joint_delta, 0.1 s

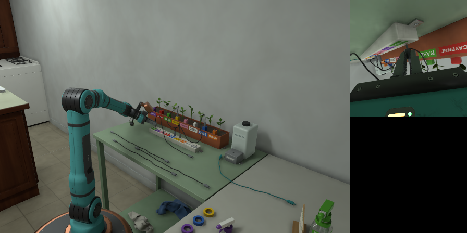R joints -37 0 118 -71 60 108, 666 234 62, 74 -46 -49, 53 85 0, 12. Base. Camera -296 -1232 816, 57 73 -37, 79 -61 1

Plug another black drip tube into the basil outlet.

R500503504495498508488 B500500500
